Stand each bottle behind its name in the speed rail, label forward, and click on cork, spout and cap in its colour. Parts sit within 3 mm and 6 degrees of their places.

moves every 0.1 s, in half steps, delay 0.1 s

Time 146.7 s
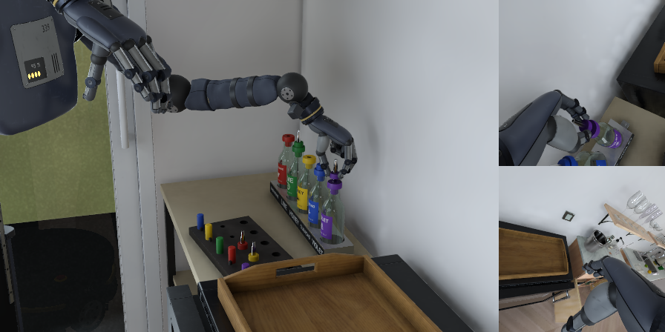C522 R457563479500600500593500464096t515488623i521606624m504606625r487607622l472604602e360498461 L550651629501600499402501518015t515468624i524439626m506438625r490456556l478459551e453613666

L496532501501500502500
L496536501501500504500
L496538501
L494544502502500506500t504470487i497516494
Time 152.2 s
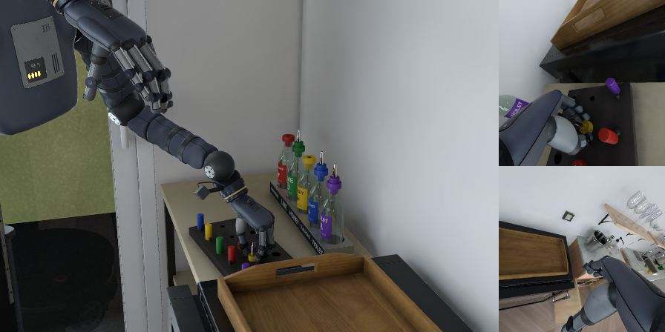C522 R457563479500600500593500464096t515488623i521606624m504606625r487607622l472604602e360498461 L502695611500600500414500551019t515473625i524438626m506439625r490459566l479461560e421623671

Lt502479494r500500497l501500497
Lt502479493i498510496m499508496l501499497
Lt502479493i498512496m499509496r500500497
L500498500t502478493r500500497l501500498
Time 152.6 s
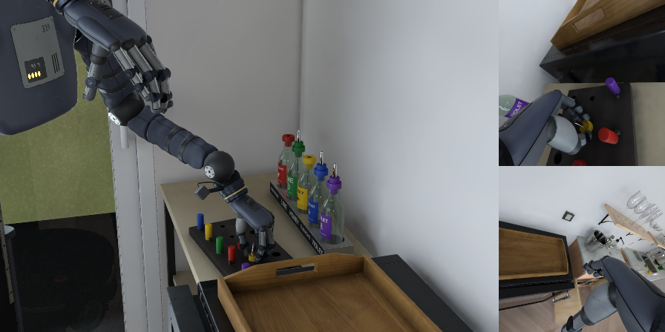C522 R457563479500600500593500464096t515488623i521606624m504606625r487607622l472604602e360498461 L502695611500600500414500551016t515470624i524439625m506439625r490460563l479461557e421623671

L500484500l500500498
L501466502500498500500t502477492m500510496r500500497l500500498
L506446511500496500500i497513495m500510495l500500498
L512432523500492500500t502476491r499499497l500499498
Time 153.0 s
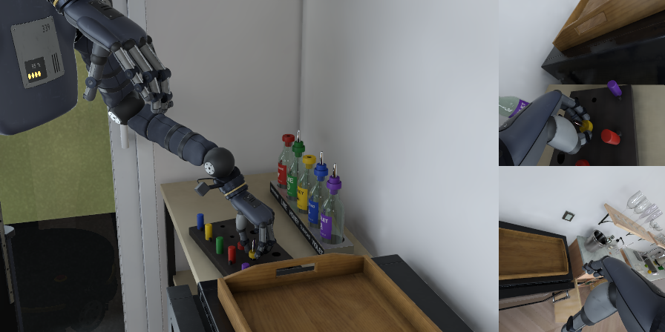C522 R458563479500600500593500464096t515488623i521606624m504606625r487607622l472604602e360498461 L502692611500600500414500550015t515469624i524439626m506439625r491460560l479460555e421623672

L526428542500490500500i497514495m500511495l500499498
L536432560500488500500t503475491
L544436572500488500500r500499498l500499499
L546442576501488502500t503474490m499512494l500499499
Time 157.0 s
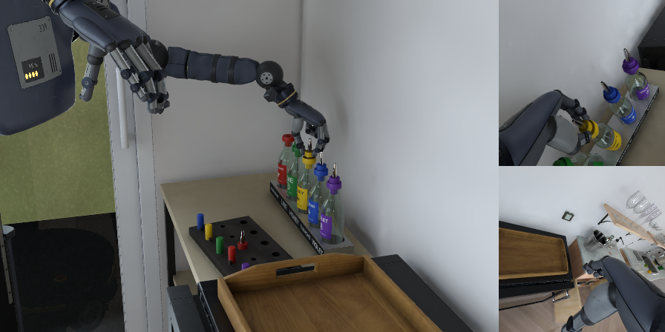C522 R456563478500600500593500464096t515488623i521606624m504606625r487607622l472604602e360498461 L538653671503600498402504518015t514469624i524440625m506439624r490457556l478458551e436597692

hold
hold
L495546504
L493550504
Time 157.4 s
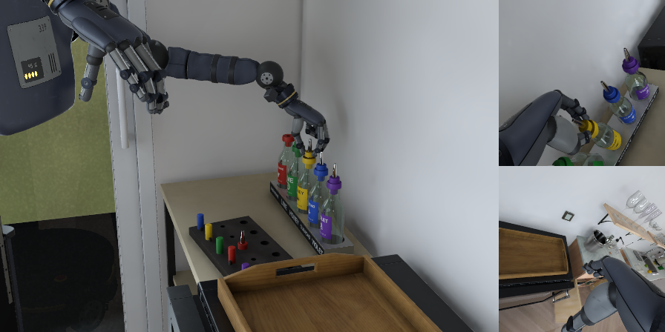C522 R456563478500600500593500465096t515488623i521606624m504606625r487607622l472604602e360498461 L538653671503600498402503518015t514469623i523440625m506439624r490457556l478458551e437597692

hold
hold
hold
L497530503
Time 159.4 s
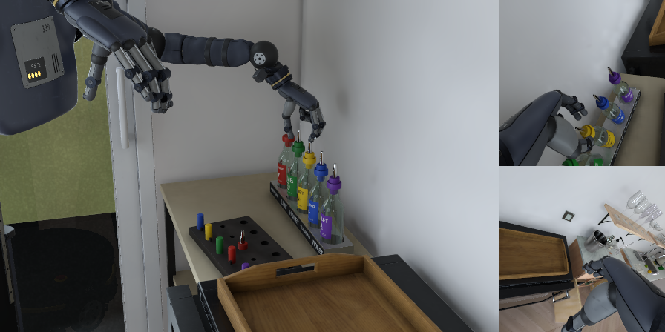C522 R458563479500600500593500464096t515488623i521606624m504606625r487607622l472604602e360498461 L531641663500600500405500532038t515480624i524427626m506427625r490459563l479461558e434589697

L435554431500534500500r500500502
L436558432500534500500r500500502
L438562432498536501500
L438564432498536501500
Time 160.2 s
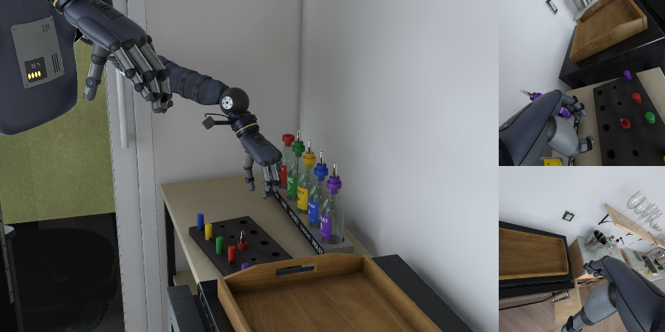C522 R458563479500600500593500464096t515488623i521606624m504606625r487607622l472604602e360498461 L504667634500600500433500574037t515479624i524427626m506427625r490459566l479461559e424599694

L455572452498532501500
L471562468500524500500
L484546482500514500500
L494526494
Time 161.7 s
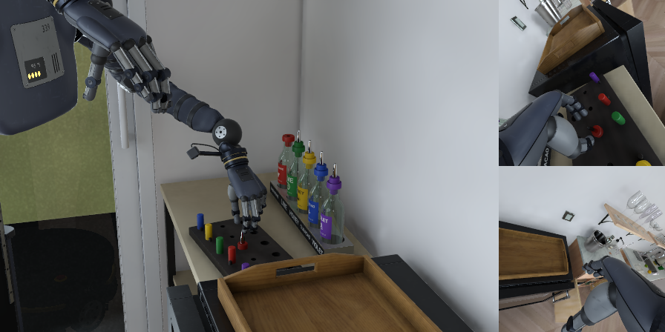C522 R457563479500600500593500464096t515488623i521606624m504606625r487607622l472604602e360498461 L495683625500600500451500587037t515479624i524427626m506427625r490459566l479461559e424607689

L500542500
L500548500t500496500i500505500m500505500
L500546500500502500500t500495500i500506500
L500534500i500506500m500505500
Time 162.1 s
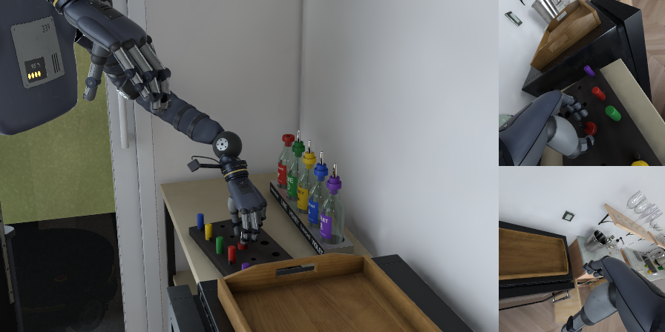C522 R458563479500600500593500464096t515488623i521606624m504606625r487607622l472604602e360498461 L495692625499600500451500587033t515477624i524430626m506430626r490459566l479461559e424610685

L500518500t500496500i500506500m500505500
Lt500496500i500506500m500505500
Lt500496500i500506500m500506500
Lt500496500i500506500m500506500
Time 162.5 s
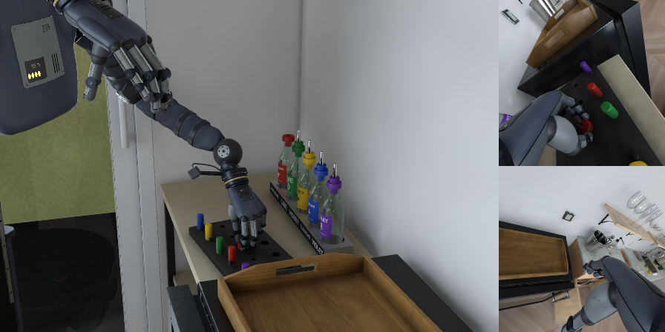C522 R458563479500600500593500464096t515488623i521606624m504606625r487607622l472604602e360498461 L495695625500600499451500587021t515472624i524437626m506436626r490459566l479461559e424613683

Lt500501500i500502500m500506500
Lt500494499i499504499m500503499
Lt502481494i498509496m500507496r500500498l500500498
Lt503470488i498514494m499511493r500500497l501500497
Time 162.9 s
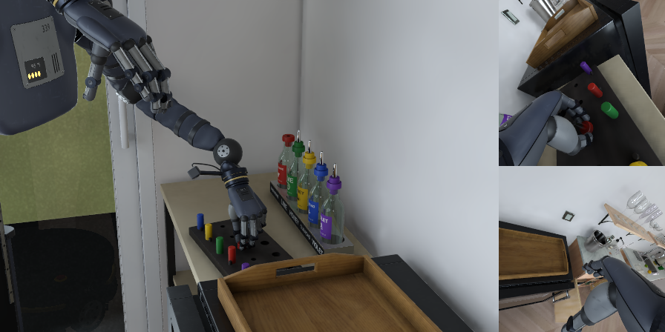C522 R458563479500600500593500464096t515488623i521606624m504606625r487607622l472604602e360498461 L495695625500600500451500587018t515473625i524440626m506440626r490459565l479461559e424613683

Lt503468487i498515494m499513493
Li497516494m499515493r500500497l501499497
L500500500t502478493i497512496m500512495r500500497
Lt503480493m500511495l500500498
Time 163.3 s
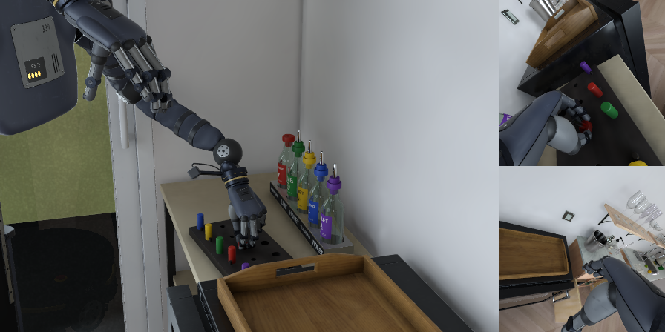C522 R457563479500600500593500464096t515488623i521606624m504606625r487607622l472604602e360498461 L495695625500600500451500587015t515469624i524440625m506439625r490459562l479460556e424613683

L500498500r500500497l500500498
L500484500t503479493l500500498
L501464504502496499500
L501442523502490499500r499499498l500499498
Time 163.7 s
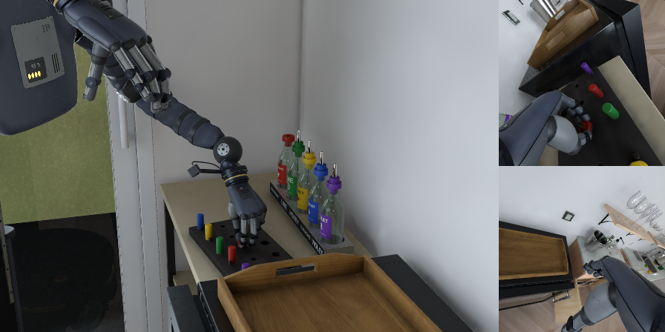C522 R458563479500600500593500464096t515488623i521606624m504606625r487607622l472604602e360498461 L495693625500600500451500587015t515470624i524440626m506439625r491460559l479460553e424612684

L502430544500482500500
L505432568498478501500e476442548
L507438586500476500500t503476491i497513495m499512494r500499499l500499499e473438547
L509446598500474500500t503473489i497515494m499514493
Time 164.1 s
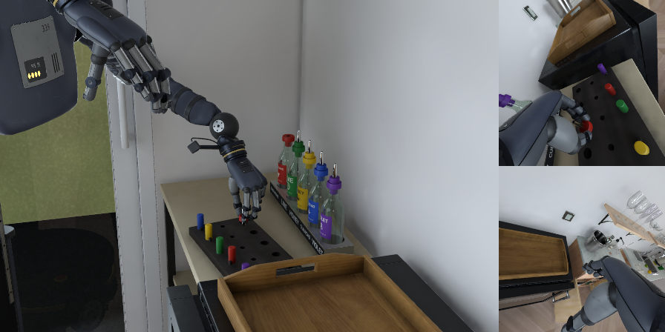C522 R457563479500600500593500465096t515488623i521606624m504606625r487607622l472604602e360498461 L496679636500600500440500580015t515470624i524440626m506439625r490459557l478459552e421602692

L509452600500474500500t504470488i497516494m499515493r500499499
L512456601500474500500r500499499
L516458600500474500500
L522458600501474502500
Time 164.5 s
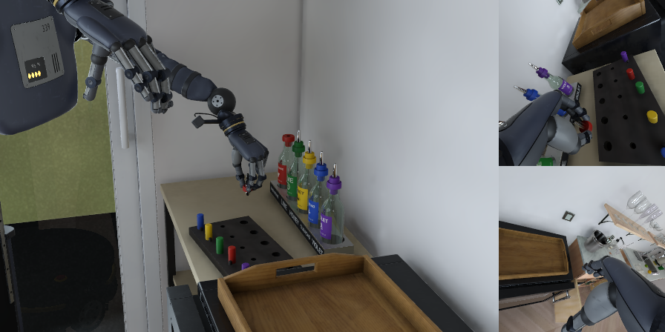C522 R458563479500600500593500465096t515488623i521606624m504606625r487607622l472604602e360498461 L499669658500600499425501567015t515469624i524441626m506439625r490458556l478458551e415590700

L528458598501474502500
L533456596502474499500
L537456595502474499500
L545458593501474502500
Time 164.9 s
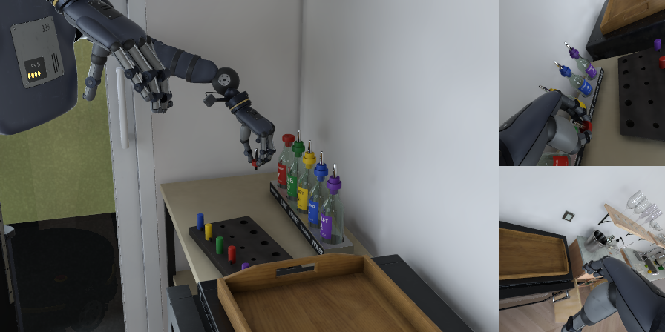C522 R457563479500600500593500464096t515488623i521606624m504606625r487607622l472604602e360498461 L505659678501600499414501551015t515469624i524441626m506439625r490457556l478458551e411586702

L550458589501474502500t503474490i497515494m500514494
L556458587502476499500t502478492i498513495m500512495e540478506
L559458584502476499500
L559460584502474499500t502479493i498512496m500511495
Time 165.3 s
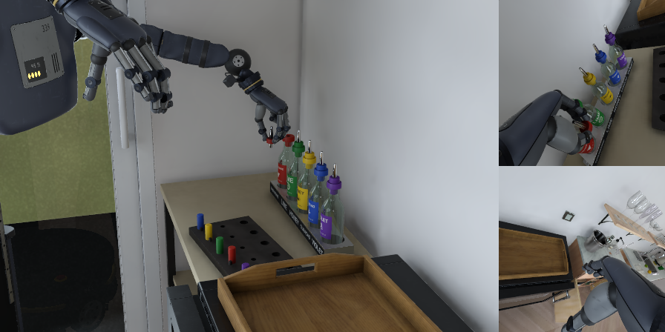C522 R457563479500600500593500464096t515488623i521606624m504606625r487607622l472604602e360498461 L516651697500600499406500535015t515470624i524441626m506439626r490457556l478458551e417583703

L555468579500476500500
L541482560500482500500
L528494541502490499500t503475491i497513495m499512494
L513500521t503477492i497512495
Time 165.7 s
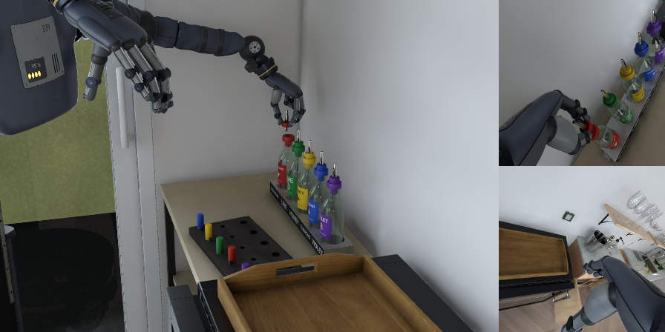C522 R458563479500600500593500464096t515488623i521606624m504606625r487607622l472604602e360498461 L526645712500600499402500520015t515470624i525441626m507439626r490457556l478458551e427579703

L504500507t503478493i497511496m499511495
hold
hold
hold
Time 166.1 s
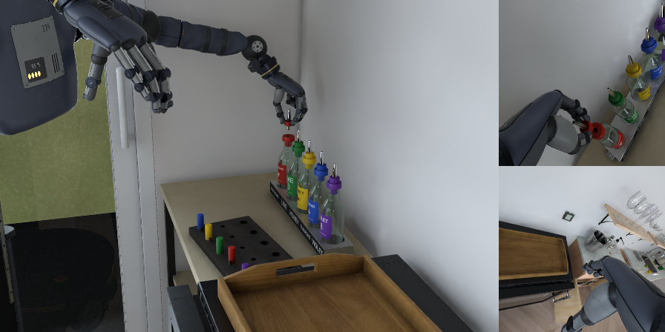C522 R457563479500600500593500464096t515488623i521606624m504606625r487607622l472604602e360498461 L527645714500600500402500519015t515470624i524441626m507439625r490457556l478458551e430578702

hold
L499500498
hold
L499500498
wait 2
L500506500499498498500
L502512499e499504498
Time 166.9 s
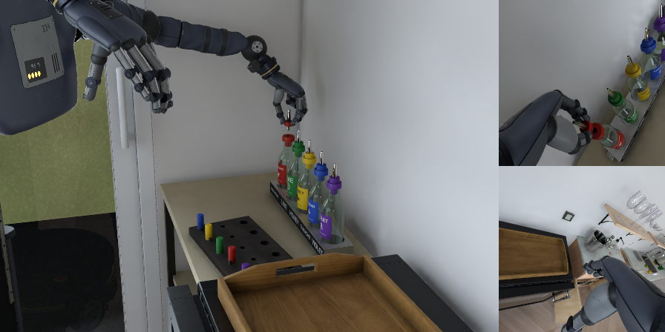C522 R458563479500600500593500464096t515488623i521606624m504606625r487607622l472604602e360498461 L527645714500600500402500519015t515470624i524441626m507439625r490457556l478458551e430578702

L499516498499500498500e502504499
L500516500e501504497
L500516500
L500512500
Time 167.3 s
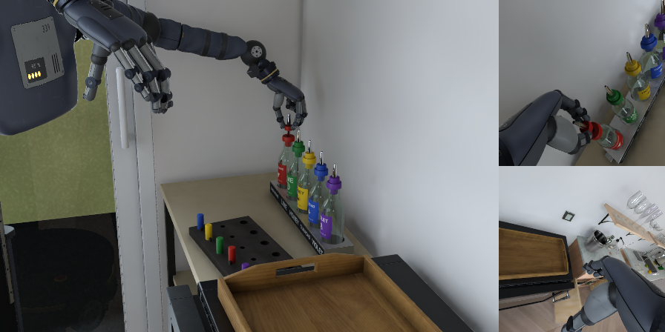C522 R458563479500600500593500464096t515488623i521606624m504606625r487607622l472604602e360499461 L527649714501600500402501519015t515470624i524441626m507439625r490457556l478458551e430579702

L500510500
L500508500
hold
L498504501t504475491i497513495m499512494
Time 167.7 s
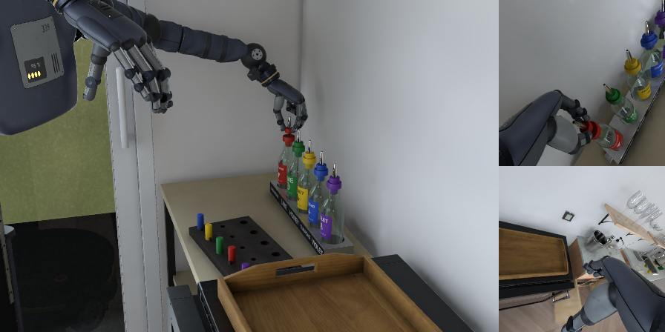C522 R457563479500600500593500464096t515488623i521606624m504606625r487607622l472604602e360498461 L528650714501600500402502519015t515470624i524441626m507439625r490457556l478458551e430580702

Lt504472489i497514494m499514493
Lt505469487i496516493m499515492
L498506501
L498516501
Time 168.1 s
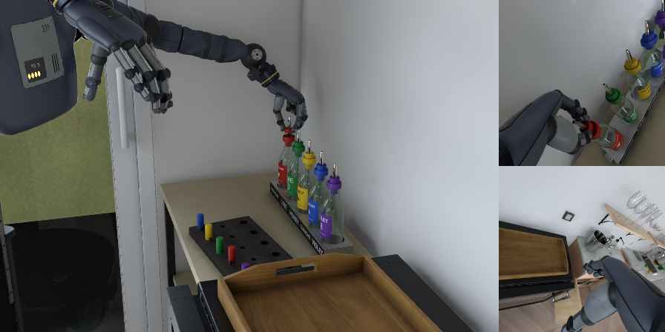C522 R457563479500600500593500464096t515488623i521606624m504606625r487607622l472604602e360498461 L528650714502600500402502519015t516470624i524441625m507439625r490457556l478458551e430581702

L496528501
L495536504499500503500
L496538506
L494544506499500504500t503470488i498516494m498514494
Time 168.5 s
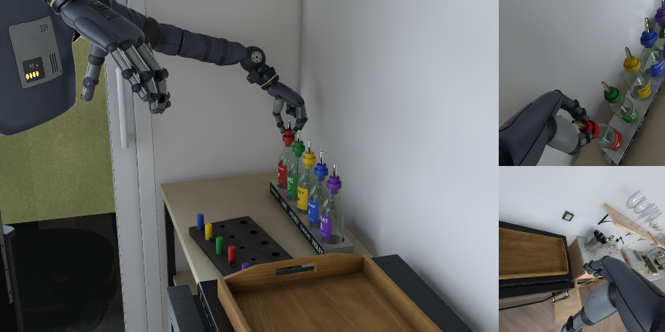C522 R457563478500600500593500464096t515488623i521606624m504606625r487607622l472604602e360498461 L528652714502600499402502519015t516470624i523441625m507440625r490457556l478458551e431582701

L492552507500500506500
hold
L494542508
hold
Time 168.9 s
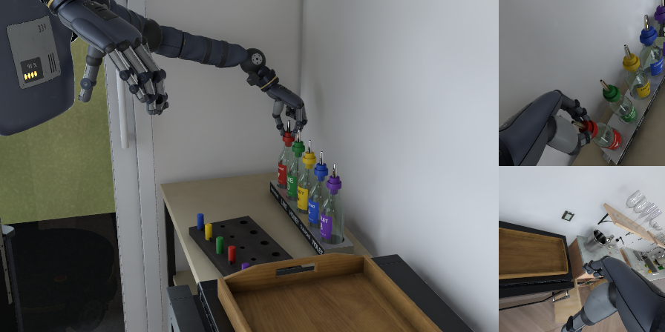C522 R456563478500600500593500464096t515488623i521606624m504606625r487607622l472604602e360498461 L527654714502600499402502519015t515470624i524441625m506440625r490457556l478458551e432584700

hold
L495530504499500504500
L497518503501500502500
L500510500
L500504500t502477492i498512496m499511495
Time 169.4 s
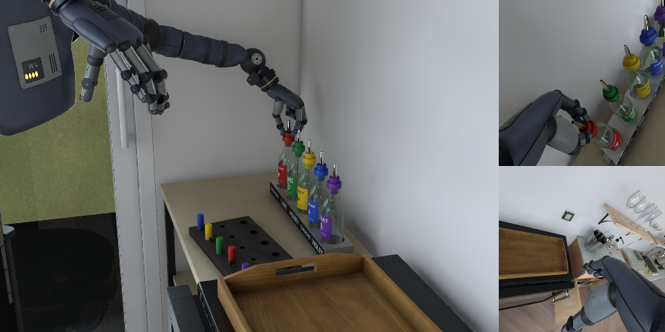C522 R457563478500600500593500464096t515488623i521606624m504606625r487607622l472604602e360499461 L527654714502600499402502519015t515470624i524441625m506439625r490457556l478458551e431584700

L499500498t501492498i499504499m500504499
L499500498501500504500t500501500i500499500m500499500
Lt500502500i499498500m501498500
L500498500t500503500i500497500m500496500
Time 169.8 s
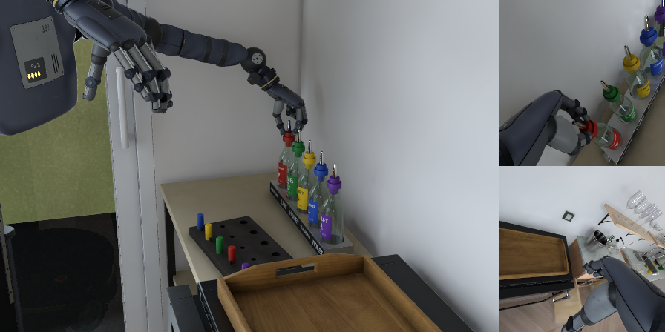C522 R457563479500600500593500464096t515488623i521606624m504606625r487607622l472604602e360499461 L527653713501600500402501519017t515471624i524440626m506439625r490457556l478458551e431582701

L500484500t500503500i500496500m500496500e500484506
L501464502t500505500i500490500m500493500r500500503l500502504e495472510
L500440500t500502500i500493500m500495500r500501504l500501503
L498420501r500502507l501502506
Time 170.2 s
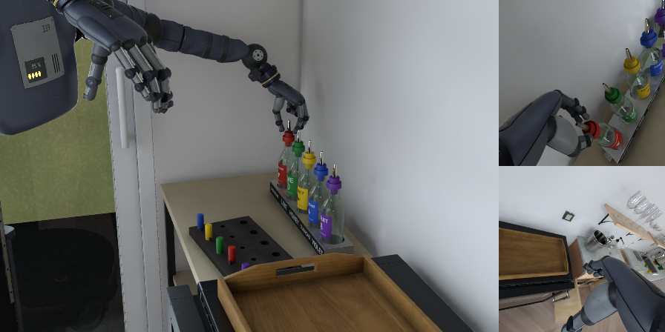C522 R458563479500600500593500464096t515488623i521606624m504606625r487607622l472604602e360498461 L528650714500600500402500519026t515475624i524435626m506434625r490457556l478459551e431579702

L497410499r500501504l501500503
L500414500r500500504l500500503
L500432500r500500502l500500502
L500454500r500500502
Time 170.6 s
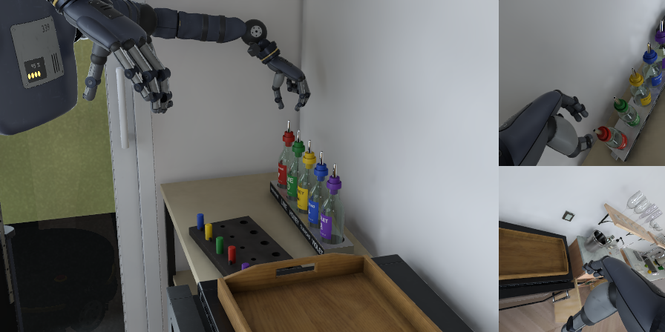C522 R457563479500600500593500464096t515488623i521606624m504606625r487607622l472604602e360498461 L527632714500600500402500519030t515476624i524431626m506431625r490459563l478460557e427574704

L500478500r500500502
Lr500500502l501500501
Lr500501501
Lr500501501
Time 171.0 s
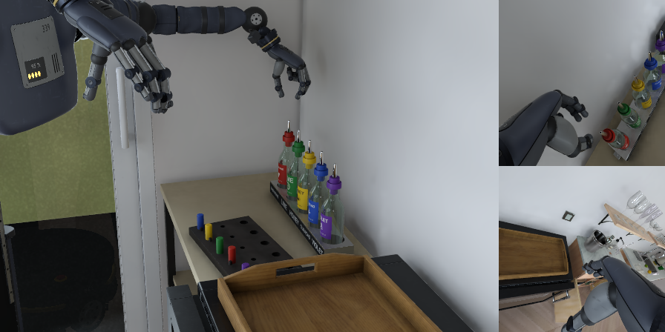C522 R458563479500600500593500464096t515488623i521606624m504606625r487607622l472604602e360498461 L527626714500600500402500519030t515476624i524431626m506431625r490459565l479460559e427574704

hold
L496506499
L484518497501504502500l500501501
L468536492502508506500
L453554484502512508500e472532497
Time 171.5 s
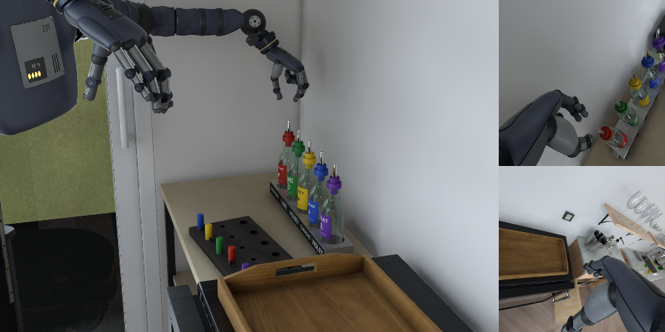C522 R458563479500600500593500464096t515488623i521606624m504606625r487607622l472604602e360498461 L525629713499600500402499520030t515476624i524431626m506431625r490460566l479461559e426575704

L439572476503516510500e461548491
L427584463501522510500e453560486
L418594449502526512500e446570477
L413598434499530511500e441578469
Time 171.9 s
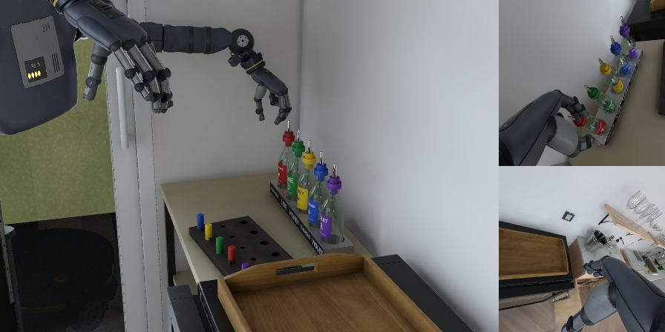C522 R458563479500600500593500465096t515488623i521606624m504606625r487607622l472604602e360498461 L511644707492600503406492533030t515476624i524431626m506431625r490460566l479461560e418584703

L412598417499532509500e440582458
L413592402498534507500e439584448
L419582387495536504500e442582439
L427572379494538502500e446580429
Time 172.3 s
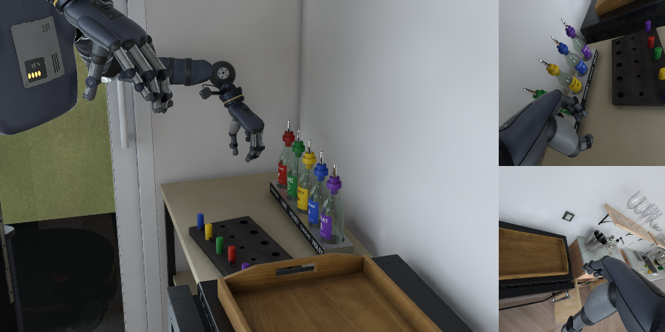C522 R458563479500600500593500464096t515488623i521606624m504606625r487607622l472604602e360498461 L493665689487599505417486555030t515476624i524431626m506431625r490460566l479461560e405601694

L436558374495538497500e452574423
L448544372494536494500e457568419
L456530378494532494500e463558417
L465518387493528492500e470550421
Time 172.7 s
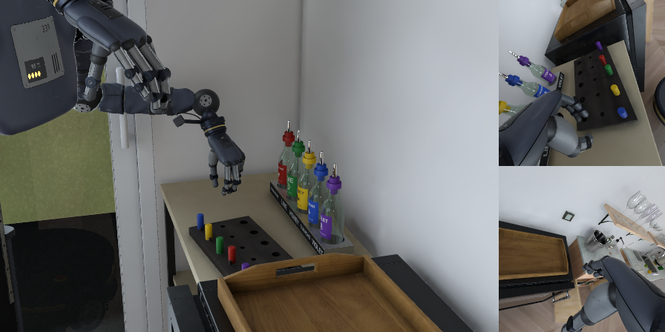C522 R457563479500600500593500464096t515488623i521606624m504606625r487607622l472604602e360498461 L480676662491600504435491575030t515476624i524431626m506431625r490460566l479461560e394617678

L474508399493524492500e477540428
L481502416493520492500e482530439
L487498435496514493500e486520452
L492496456498510494500e491514465
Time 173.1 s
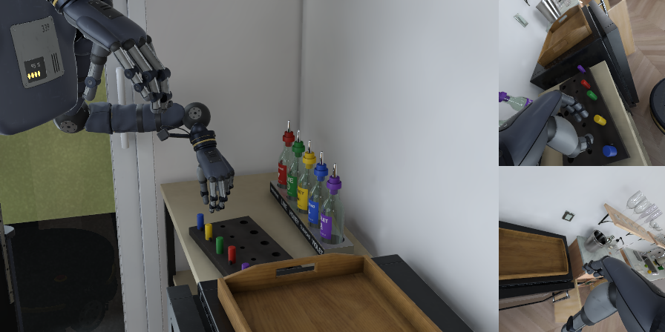C522 R457563479500600500593500464096t515488623i521606624m504606625r487607622l472604602e360498461 L475678642498600501448498585030t515476624i524431626m506431625r490460566l479461560e388626663

L494498477e496508480
L499500492497502499500
hold
hold
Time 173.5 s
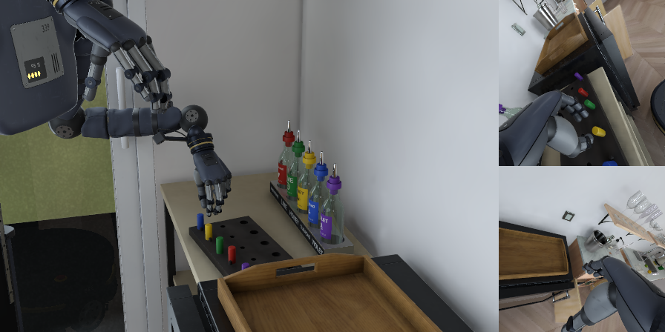C522 R457563479500600500593500464096t515488623i521606624m504606625r487607622l472604602e360498461 L474677637500600500451500587030t515476624i524431626m506431625r490460566l479461560e387627658

hold
hold
hold
L498512501
L498528501501500502500
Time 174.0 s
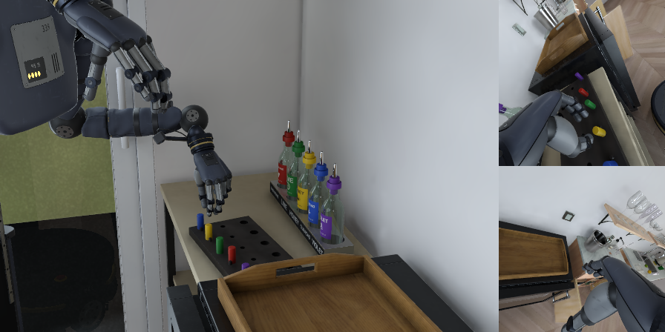C522 R457563479500600500593500464096t515488623i521606624m504606625r487607622l472604602e360498461 L474677637500600500451500587030t515476624i524431626m506431625r490460566l479461560e387627658

L498544501
L500550500t500497500i500505500m500504500
L500546500t500496500i500506500m500505500
L499534498t500496500i500506500m500505500
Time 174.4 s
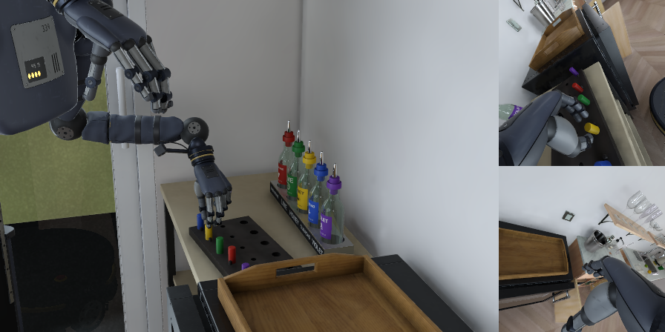C522 R458563479500600500593500464096t515488623i521606624m504606625r487607622l472604602e360498461 L474687637499600500451500587027t515475624i524433626m506432625r490460566l479461560e388628657

L499518498t500496500i500506500m500505500
L500506500t500497500i500506500m500505500
Lt500497501i499506500m500505500
Lt500497501i499507500m500505500
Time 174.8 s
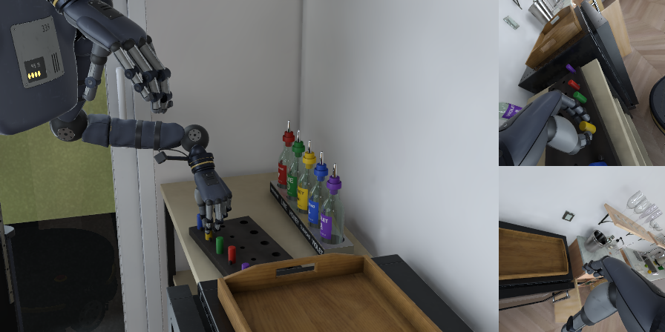C522 R457563479500600500593500464096t515488623i521606624m504606625r487607622l472604602e360498461 L474690637499600500451500587016t515470624i524441626m506439625r490460566l479461560e388629656

Lt500496500i500507500m500505500
Lt500499499i500502499m500505500
Lt500496499i500502499m500501500
Lt501488497i498506498m500503498r500500499l500499499
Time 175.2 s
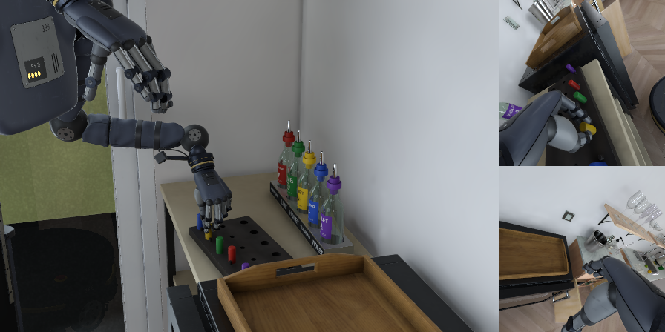C522 R457563479500600500593500464096t515488623i521606624m504606625r487607622l472604602e360498461 L474690637499600500451500587011t515470625i524445626m506444626r490460566l479461560e388629656

Lt502479494i498510497m500506496r500500497l501500497
Lt502475492i497514495m499510495
Lt502477492m499510495r500500497l501500497
Lm499511495r500500497l501500497
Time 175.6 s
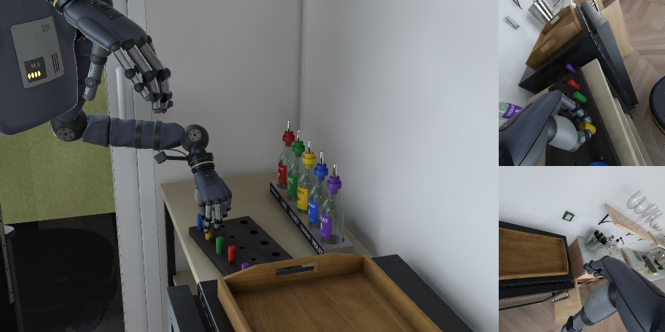C522 R457563479500600500593500464096t515488623i521606624m504606625r487607622l472604602e360498461 L474690637499600500451500587007t515466625i525445626m506443625r490460564l479461557e388629656

L500498500r500500497
L501482502500498500500r500500497l500500498
L505464503500494500500r500500497l500500498e495500497
L520444510500486500500e502502499
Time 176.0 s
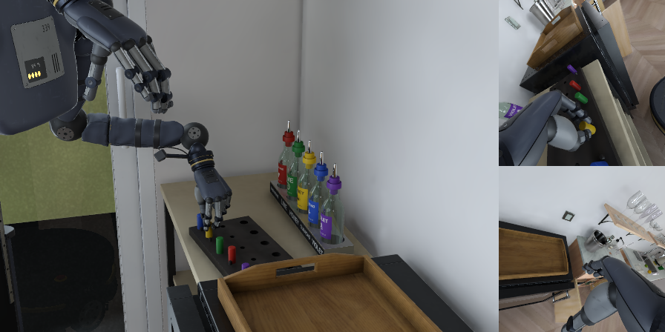C522 R458563479500600500593500464096t515488623i521606624m504606625r487607622l472604602e360498461 L474688637499600500450500587007t515467625i525446626m505444625r491460560l479461554e388629656

L538430519500478500500m500510495r500499498l500499498e516504503
L556424530500474500500e535504510
L566428535500472500500e548506512
L572432540500472500500r499499499l500499499e557506513
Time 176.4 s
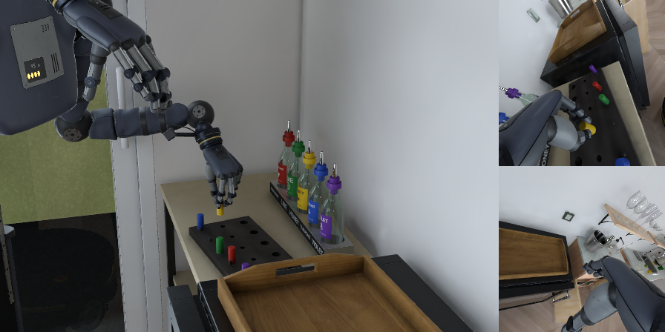C522 R457563479500600500593500464096t515488623i521606624m504606625r487607622l472604602e360498461 L483673642499600500437500578007t515467625i525446626m506444625r491460558l479460552e391629657

L574436539500472500500
L576438540502472499500
L576440540502470499500t503478492r500499499l500499499
L576440540500470500500
